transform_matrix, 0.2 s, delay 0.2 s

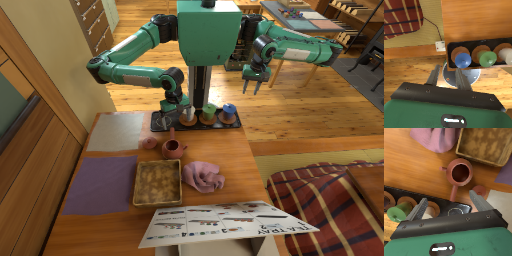R 581 -189 154, 9 4 -100, 41 -91 0, 107. L 468 160 219, -1 0 -100, -26 -97 0, 40. Base. Camera 1104 -180 725, -64 7 -76, 9 100 2
right matrix: 0.910 0.406 0.091 0.581 0.404 -0.914 0.037 -0.189 0.098 0.003 -0.995 0.154; gripper: 0.107
left matrix: 0.966 -0.259 -0.005 0.468 -0.259 -0.966 0.002 0.160 -0.006 0.000 -1.000 0.219; gripper: 0.040
base: 0.000 0.000 0.000

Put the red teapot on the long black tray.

right matrix: 0.881 0.473 -0.004 0.629 0.473 -0.881 0.002 -0.211 -0.003 -0.004 -1.000 0.132; gripper: 0.110
left matrix: 0.966 -0.259 -0.006 0.468 -0.259 -0.966 0.002 0.160 -0.006 0.000 -1.000 0.219
